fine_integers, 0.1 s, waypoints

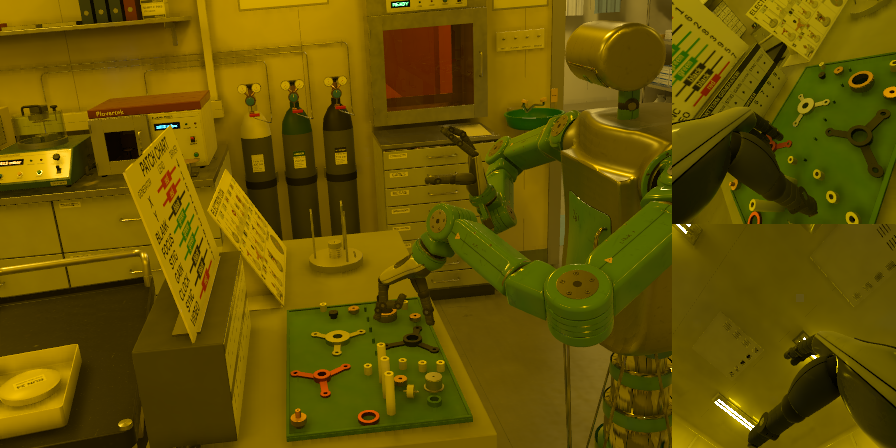R 377 -251 347, 93 0 36, -36 0 93, 96, tips 15 -12 123, 21 106 124, 4 106 125. L 521 82 120, 0 0 -100, -90 43 0, 62, tips 15 6 124, 15 -99 126, 7 -43 75. Base. Camera 675 1251 702, -3 -95 -31, -100 6 -8
37670,-25128,34725,9303,9311,13625,9600,1503,-1208,12306,2122,10569,12423,404,10637,12531,52129,8217,12049,-16782,26557,91,6191,1527,597,12447,1498,-9863,12583,654,-4326,7460,0,0,0

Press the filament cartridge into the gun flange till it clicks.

37600,-25113,34717,9307,9280,13618,9600,1500,-1198,12309,2123,10560,12426,403,10630,12534,52175,8875,13249,-17540,25964,234,4567,1517,-516,12427,1498,-8863,12583,657,-4324,7447,-57,56,6
